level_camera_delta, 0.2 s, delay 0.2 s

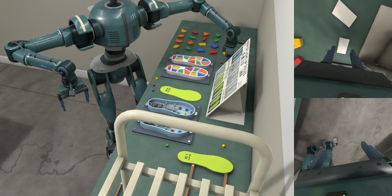R -368 878 996, -1 100 1, -86 0 -51, 110. L 487 965 1465, 0 100 0, -33 0 -95, 46. Base. Camera 1850, -2 65 76, 100 2 0

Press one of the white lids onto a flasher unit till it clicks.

R500500500 L502502499500499500500 B500500500
